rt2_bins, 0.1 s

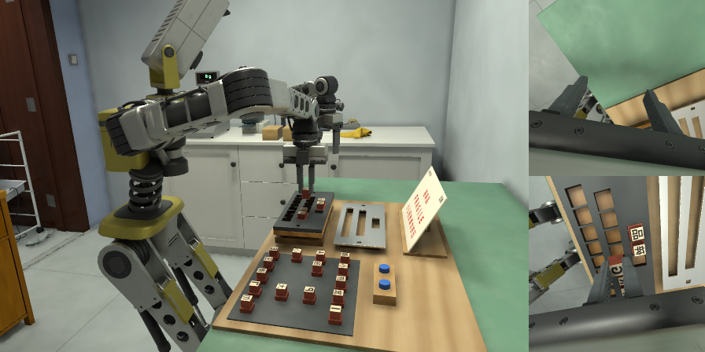R 414 -11 116, 0 0 -100, 100 -8 0, 16. L 455 324 153, 0 0 -100, 70 -71 0, 80. Base. Camera 505 -1027 448, -19 94 -28, 98 18 -5

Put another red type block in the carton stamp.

0 128 128 128 128 128 128 240 128 128 128 128 128 128 70 128 128 128
